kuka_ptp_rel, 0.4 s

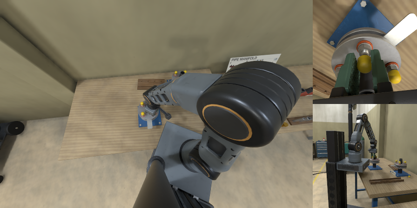R joints -63 13 133 1 34 162, 203 289 995, -1 0 -100, -99 16 1, 20. Torso joints 583. Base. Head 22 65. Camera -4 189 1589, 39 16 -91, 37 -93 0

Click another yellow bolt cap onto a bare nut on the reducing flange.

PTP_REL {A1 -0.05, A2 3.07, A3 0.19, A4 0.05, A5 -3.25, A6 -0.01}
GRIP(0.0)
